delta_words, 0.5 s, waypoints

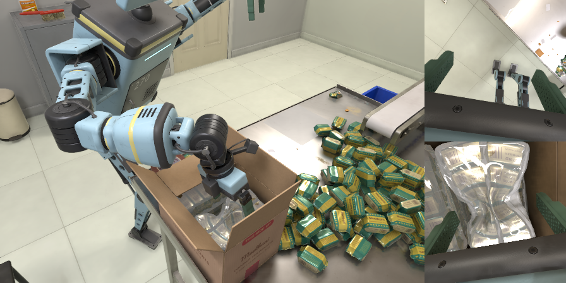R 49 552 451, 26 97 -1, 64 -18 -75, 108. L 169 307 1164, 13 99 -6, -42 0 -91, 110. Camera 751, 0 62 78, 100 0 0

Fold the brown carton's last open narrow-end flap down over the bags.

R right 8 up 106 near 6 tipnear 7 cw 5 tipleft 4 L right 0
